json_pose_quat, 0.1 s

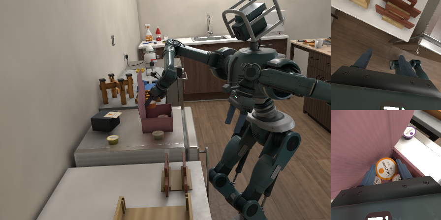R 499 -252 168, 37 -52 -77, -82 -57 0, 56. L 372 328 223, 33 -7 -94, -21 -98 0, 75. Base. Camera 947 1156 671, -33 -88 -35, -92 38 -7
{"right": {"position": [0.499, -0.252, 0.168], "rotation": [0.155, 0.833, -0.436, 0.302], "gripper": 0.056}, "left": {"position": [0.372, 0.328, 0.223], "rotation": [0.017, 0.980, -0.104, 0.171], "gripper": 0.075}, "base": [0.000, 0.000, 0.000]}

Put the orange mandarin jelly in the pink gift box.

{"right": {"position": [0.501, -0.254, 0.136], "rotation": [0.156, 0.833, -0.436, 0.302], "gripper": 0.054}, "left": {"position": [0.372, 0.328, 0.222]}}
